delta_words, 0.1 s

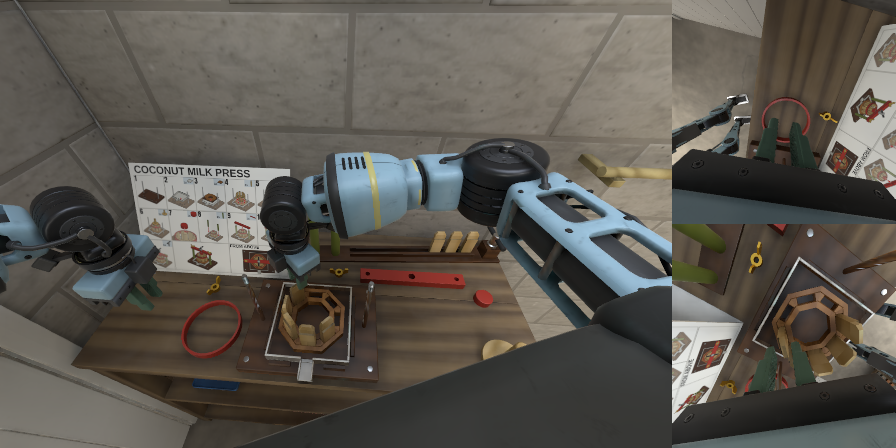R -82 472 307, -1 100 1, 64 1 -76, 22. L -356 446 246, -2 100 -1, 8 1 100, 18. Base. Head -16 45. Camera 618, 0 71 71, 100 0 0

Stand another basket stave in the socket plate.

R right 33 up 7 away 15 cw 3 open 8 L right 0
